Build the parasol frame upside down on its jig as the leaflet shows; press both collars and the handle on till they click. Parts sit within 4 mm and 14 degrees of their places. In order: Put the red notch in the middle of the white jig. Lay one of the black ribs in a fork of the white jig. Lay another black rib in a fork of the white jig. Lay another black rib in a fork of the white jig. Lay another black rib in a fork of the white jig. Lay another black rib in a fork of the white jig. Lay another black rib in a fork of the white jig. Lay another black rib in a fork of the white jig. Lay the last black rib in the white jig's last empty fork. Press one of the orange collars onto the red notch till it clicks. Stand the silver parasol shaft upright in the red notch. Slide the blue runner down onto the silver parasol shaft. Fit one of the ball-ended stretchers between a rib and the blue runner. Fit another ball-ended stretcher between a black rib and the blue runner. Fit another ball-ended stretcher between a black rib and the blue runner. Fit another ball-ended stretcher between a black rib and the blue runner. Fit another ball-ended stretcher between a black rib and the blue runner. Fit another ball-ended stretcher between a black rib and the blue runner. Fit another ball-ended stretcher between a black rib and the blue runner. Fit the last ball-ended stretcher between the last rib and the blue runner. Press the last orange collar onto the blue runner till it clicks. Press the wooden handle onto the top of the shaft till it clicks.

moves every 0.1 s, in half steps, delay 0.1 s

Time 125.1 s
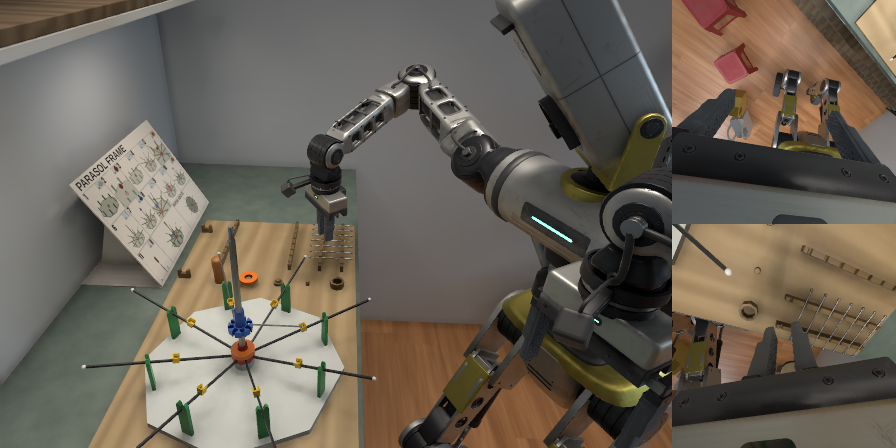C531 R496647477501600507454494589019e546569517 L563599328500600500456500590110e610565277

R515522538492558503500
R512526531492548503500e522490501
R509538523494536503500
R506556517498524502500
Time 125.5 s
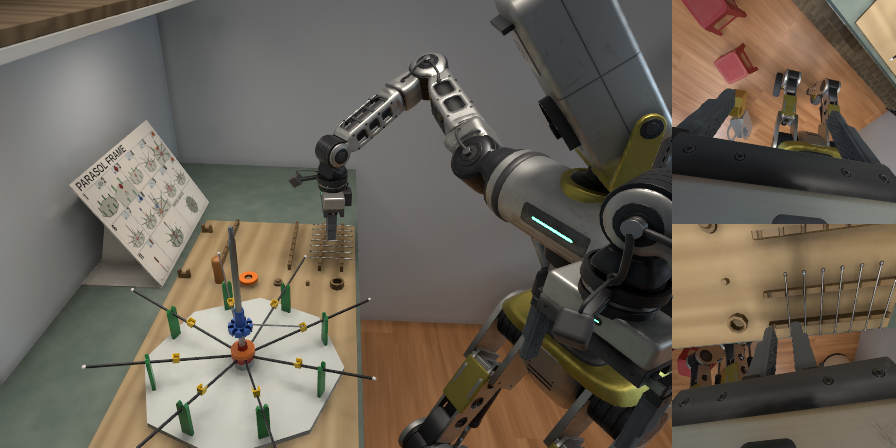C531 R499653485501600501493499600019e553563517 L563599328500600500456500590110e610565277

R503562510500514500500
R501556504
R500538500
R502516500
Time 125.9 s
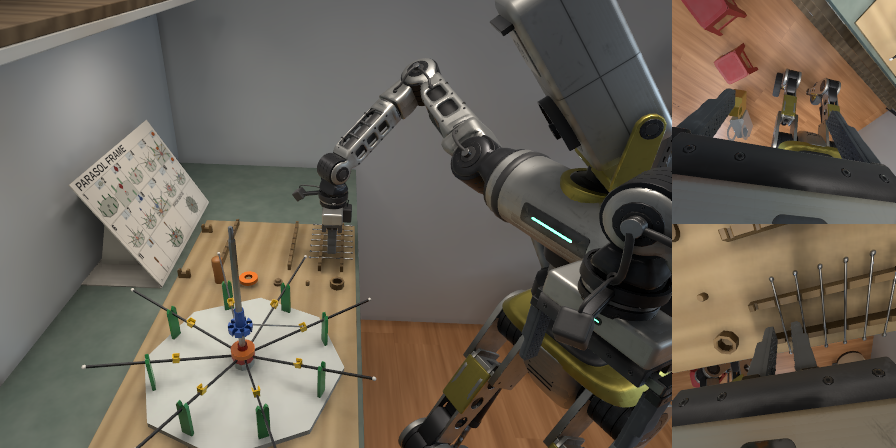C531 R500665487500600500502500600019e550566517 L562599328500600500456500590110e609565277

hold
R500500500
hold
R500508500
